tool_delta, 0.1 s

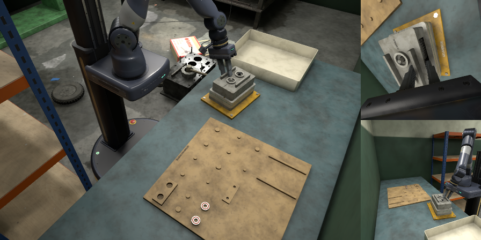R 202 692 924, 29 92 -28, -65 40 64, 27. Base. Camera 811, 0 73 68, 100 0 0

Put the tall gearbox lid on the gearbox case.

R500499498501500500473 B500500500
